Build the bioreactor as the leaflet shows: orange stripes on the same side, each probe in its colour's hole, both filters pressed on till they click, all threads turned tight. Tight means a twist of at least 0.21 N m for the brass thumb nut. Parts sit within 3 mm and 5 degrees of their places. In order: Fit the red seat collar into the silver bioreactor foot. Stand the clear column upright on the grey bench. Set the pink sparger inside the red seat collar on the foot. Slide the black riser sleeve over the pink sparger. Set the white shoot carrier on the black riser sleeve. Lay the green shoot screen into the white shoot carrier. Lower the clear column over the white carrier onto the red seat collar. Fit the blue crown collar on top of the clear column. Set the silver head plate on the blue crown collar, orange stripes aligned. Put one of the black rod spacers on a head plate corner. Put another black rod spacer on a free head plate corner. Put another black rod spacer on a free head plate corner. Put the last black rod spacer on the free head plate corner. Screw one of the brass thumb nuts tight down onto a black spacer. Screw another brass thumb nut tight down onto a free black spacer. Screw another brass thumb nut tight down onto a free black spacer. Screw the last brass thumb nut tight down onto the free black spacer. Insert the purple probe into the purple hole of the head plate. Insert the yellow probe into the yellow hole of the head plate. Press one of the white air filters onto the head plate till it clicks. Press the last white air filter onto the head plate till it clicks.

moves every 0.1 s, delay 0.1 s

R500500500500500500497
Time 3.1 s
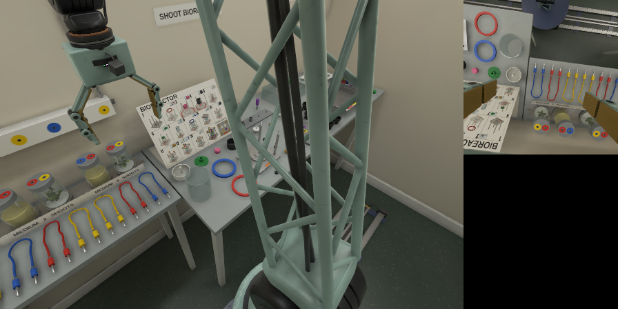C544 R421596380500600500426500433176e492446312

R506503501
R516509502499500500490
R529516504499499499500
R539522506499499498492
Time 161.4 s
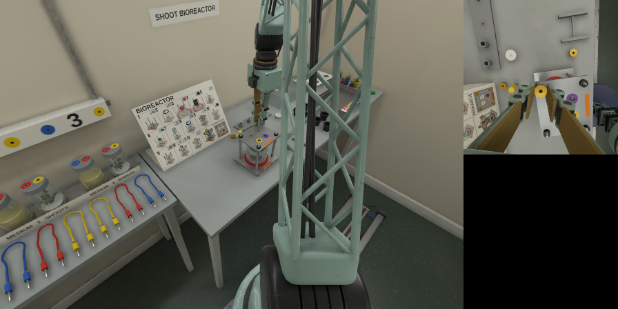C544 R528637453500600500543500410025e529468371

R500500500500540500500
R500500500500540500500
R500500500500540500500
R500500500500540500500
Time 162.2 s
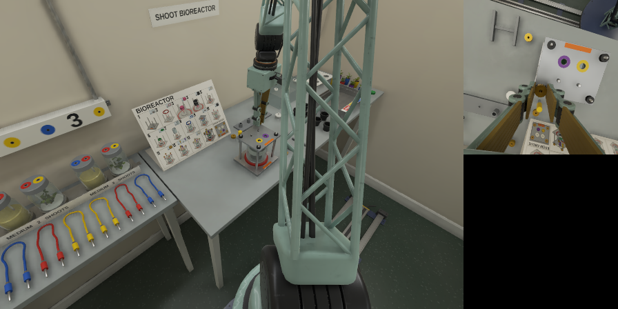C544 R528637453500600500431500427025e529468371

R500500500500540500500
R500500500500540500500
R500500500500540500500
R500500500500540500500
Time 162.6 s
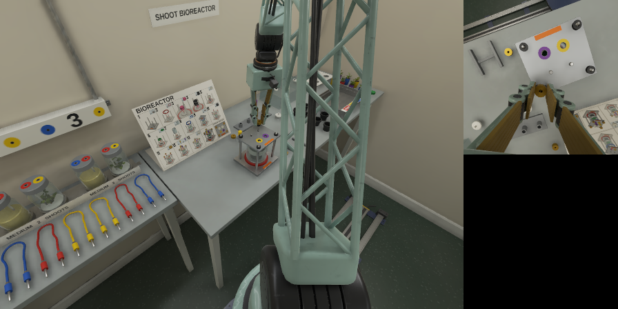C544 R528637453500600500402500480025e529468371

R500500500500540500500
R500500500500540500500
R500500500500540500500
R500500500500540500500
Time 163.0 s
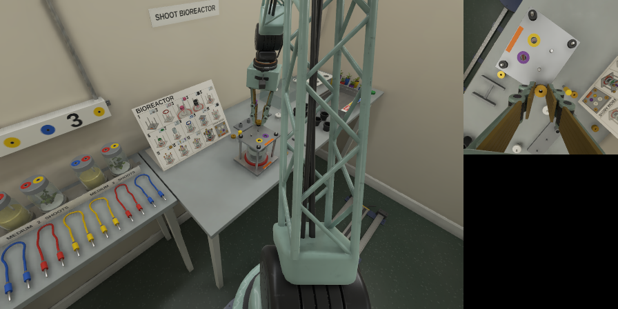C544 R528637453500600500408500539025e529468371

R500500500500540500500
R500500500500540500500
R500500500500540500500
R500500500500540500500
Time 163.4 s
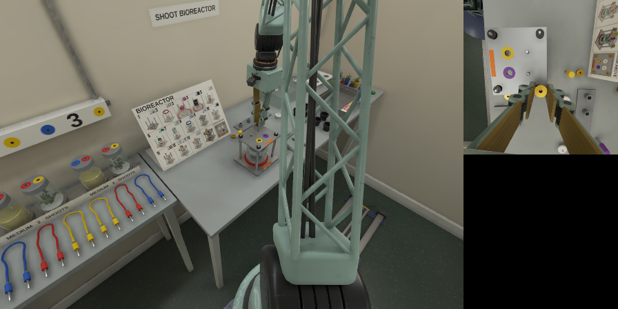C544 R528637453500600500446500584025e529468371

R500500500500540500500
R500500500500540500500
R500500500500540500500
R500500500500540500500
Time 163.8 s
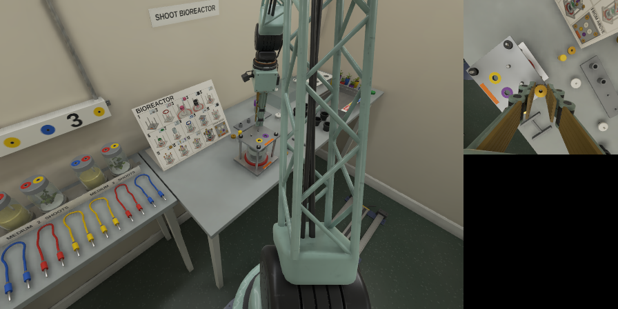C544 R528637453500600500504500600025e529468371

R500500500500540500500
R500500500500540500500
R500500500500540500500
R500500500500540500500
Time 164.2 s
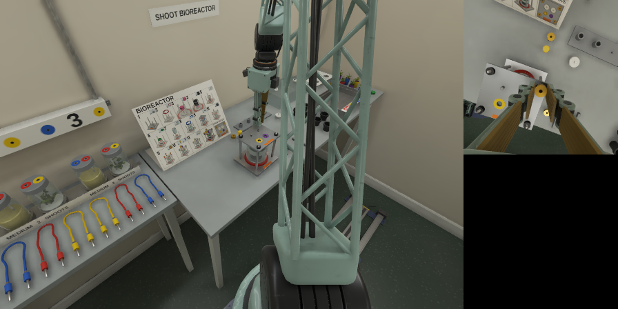C544 R528637453500600500560500580025e529468371

R500500500500540500500
R500500500500539500500
R500500500500532500500
R500500500500517500500
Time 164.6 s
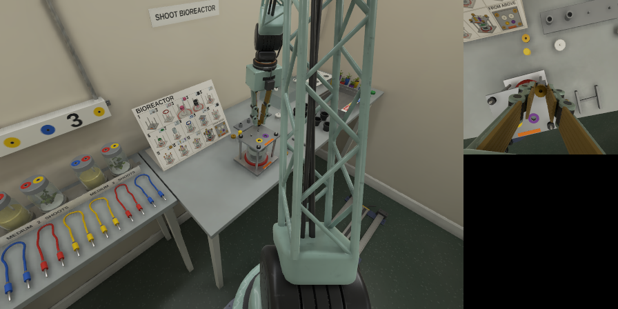C544 R528637453500600500595500532025e529468371

hold
hold
R500500500500500500510
R500500500500500500508
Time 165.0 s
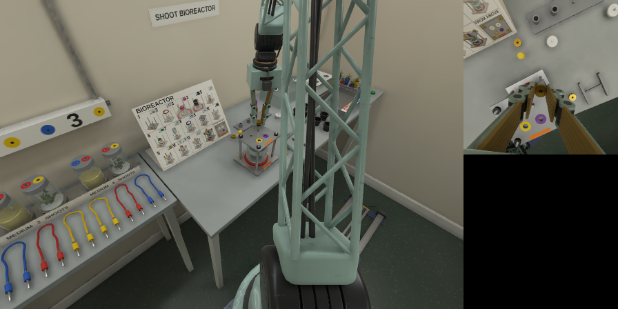C544 R528637453500600500598500518025e529468371

hold
hold
R500500500500498500500
R500500500500485500500
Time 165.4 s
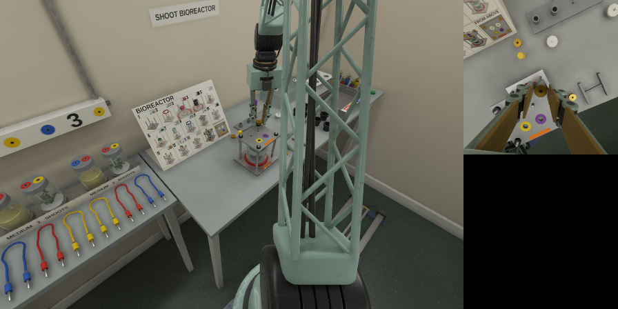C544 R528637453500600500598500518034e529468371

R500500500500469500500
R500500500500461500500
R500500500500460500500
R500500500500460500500
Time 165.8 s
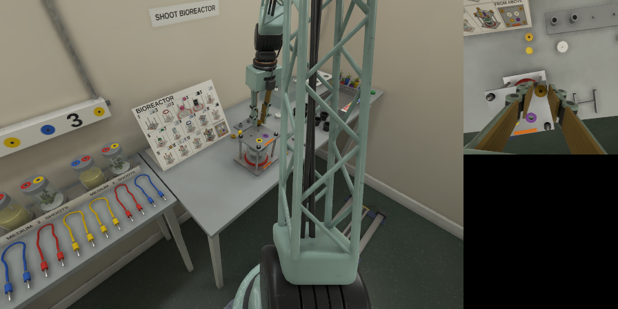C544 R528637453500600500585500553033e529468371

R500500500500460500500
R500500500500460500500
R500500500500460500500
R500500500500460500500
